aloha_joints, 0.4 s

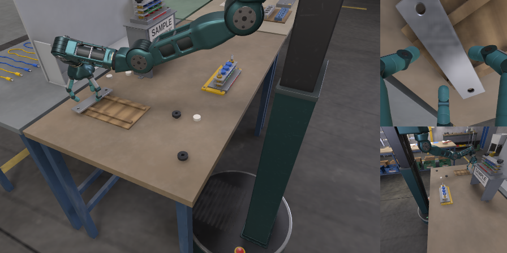R joints -21 59 42 -40 -96 -102, 645 144 841, 0 -1 -100, -44 90 0, 76, tips 0 -46 152, 41 23 152, -40 23 152. Torso joints 563. Base. Camera -147 763 1442, 36 -67 -65, -89 -46 -2
[-0.373, 1.033, 0.741, -0.705, -1.677, -1.772, 0.52, 0.000, -0.046, 0.152, 0.041, 0.023, 0.152, -0.040, 0.023, 0.152, 0.563, 0.000, 0.000, 0.000]

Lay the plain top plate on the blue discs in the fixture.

[-0.373, 1.031, 0.722, -0.704, -1.661, -1.757, 0.43, 0.000, -0.038, 0.152, 0.039, 0.022, 0.153, -0.035, 0.020, 0.153, 0.563, 0.000, 0.000, 0.000]
